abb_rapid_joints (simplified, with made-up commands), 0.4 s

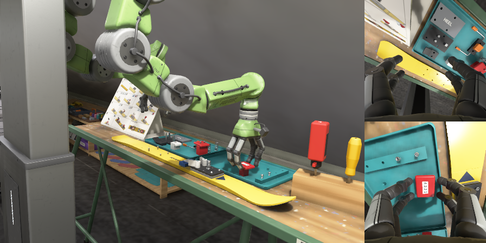R joints 5 -16 58 57 138 121 -36, 479 -236 907, 0 -1 -100, -98 19 0, 50, tips 18 -33 147, 18 33 147, -18 33 147, -18 -33 147. L joints 8 -24 79 54 125 141 -123, 469 251 1010, 0 0 -100, 49 -87 0, 94, tips 18 55 147, 18 -55 147, -18 -55 147, -18 55 147. Torso joints 829. Base. Camera -359 -856 1249, 65 73 -20, 75 -66 4
T_ROB_R: MoveAbsJ [5.2,-16.3,57.9,56.6,137.9,121.3,-36.0], v10, fine, tool0;
T_ROB_R: g_MoveTo 49.9;
T_ROB_R: Set_thumb [18.3,-33.1,146.7];
T_ROB_R: Set_index [18.4,32.8,146.7];
T_ROB_R: Set_middle [-18.4,32.8,146.8];
T_ROB_R: Set_ring [-18.4,-32.9,146.8];
T_ROB_L: MoveAbsJ [7.9,-23.8,78.8,54.5,125.3,140.9,-122.9], v10, fine, tool0;
T_ROB_L: g_MoveTo 93.7;
T_ROB_L: Set_thumb [18.4,55.0,146.6];
T_ROB_L: Set_index [18.4,-54.7,146.7];
T_ROB_L: Set_middle [-18.4,-54.7,146.7];
T_ROB_L: Set_ring [-18.4,54.8,146.7];
Set_torso [829.1];
Set_base [0.0,0.0,0.0];

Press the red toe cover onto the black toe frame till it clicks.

T_ROB_R: MoveAbsJ [5.2,-16.2,57.1,56.8,138.5,120.2,-35.4], v20, fine, tool0;
T_ROB_R: g_MoveTo 50.1;
T_ROB_R: Set_thumb [18.2,-33.7,146.3];
T_ROB_R: Set_index [18.4,33.5,146.9];
T_ROB_R: Set_middle [-18.4,32.6,146.9];
T_ROB_R: Set_ring [-18.4,-33.3,146.9];
T_ROB_L: g_MoveTo 94.2;
T_ROB_L: Set_thumb [18.4,55.0,146.2];
T_ROB_L: Set_index [18.4,-55.4,146.7];
T_ROB_L: Set_middle [-18.4,-55.4,146.7];
T_ROB_L: Set_ring [-18.4,55.1,146.7];
Set_base [0.1,0.2,0.0];
